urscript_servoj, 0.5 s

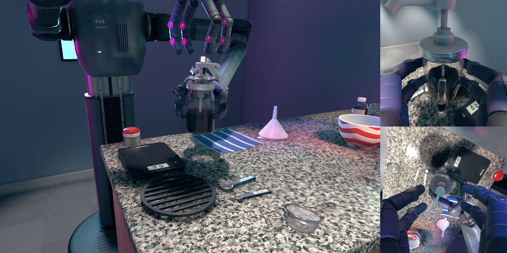R joints 103 1 -84 47 -84 103 24, 665 124 349, 1 0 -100, -92 -40 -1, 76, tips 22 -47 176, 22 47 176, -22 47 176, -22 -48 176. L joints 86 73 -118 120 -44 -23 -147, 672 125 195, 84 -48 -26, -50 -87 0, 68, tips 22 42 175, 22 -45 176, -22 -45 176, -22 43 175. Torso joints 735. Camera 1281 -185 352, -87 40 -29, 42 91 0
servoj([1.7974, 0.0139, -1.4740, 0.8265, -1.4715, 1.7903, 0.4259]) # right
rq_move(128) # right
set_thumb([0.022, -0.047, 0.176]) # right
set_index([0.022, 0.047, 0.176]) # right
set_middle([-0.022, 0.047, 0.176]) # right
set_ring([-0.022, -0.048, 0.176]) # right
servoj([1.4930, 1.2820, -2.0524, 2.0900, -0.7716, -0.3945, -2.5580]) # left
rq_move(141) # left
set_thumb([0.022, 0.042, 0.175]) # left
set_index([0.022, -0.045, 0.176]) # left
set_middle([-0.022, -0.045, 0.176]) # left
set_ring([-0.022, 0.043, 0.175]) # left
set_torso([0.735])

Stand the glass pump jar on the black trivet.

servoj([1.7785, 0.2617, -1.4075, 1.3373, -1.4248, 1.8224, 0.1302]) # right
rq_move(133) # right
set_thumb([0.022, -0.046, 0.175]) # right
set_index([0.022, 0.046, 0.176]) # right
set_middle([-0.022, 0.046, 0.176]) # right
set_ring([-0.022, -0.046, 0.176]) # right
servoj([1.4011, 0.9811, -2.0306, 1.8712, -0.7206, -0.5401, -2.5182]) # left
rq_move(166) # left
set_thumb([0.022, 0.011, 0.167]) # left
set_index([0.022, 0.002, 0.161]) # left
set_middle([-0.022, 0.002, 0.161]) # left
set_ring([-0.022, 0.000, 0.161]) # left
